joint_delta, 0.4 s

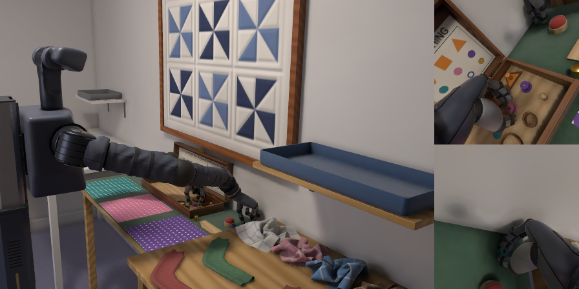R joints 72 21 -94 52 -135 56 -105, 730 -206 16, 1 0 -100, 91 -41 1, 13, tips 15 33 124, 23 61 125, 6 61 125, -10 43 56, -22 42 51. L joints 53 23 -65 78 39 -57 28, 636 63 26, 0 0 -100, -91 41 0, 23, tips 15 -27 124, 24 -66 126, 6 -66 125, -10 -41 65, -22 -39 57. Torso joints 631. Base. Camera -215 -1473 705, 52 82 -23, 85 -53 1

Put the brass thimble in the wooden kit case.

R500500500500500500500488t501510497i499494498m500496499r500500500l501500500 L524497512551503437525506t500503500i500497500m500497500r500501501l500500501 B500500500
